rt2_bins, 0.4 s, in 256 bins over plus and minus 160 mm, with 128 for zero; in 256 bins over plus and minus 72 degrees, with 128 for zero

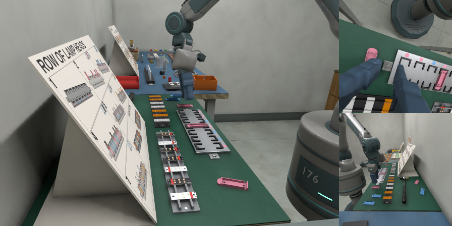R 374 -386 55, -7 24 -97, 25 94 22, 28. Base. Camera 783 357 310, -39 -85 -35, -91 40 2

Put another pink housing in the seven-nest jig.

0 122 107 117 130 127 129 177 128 128 128
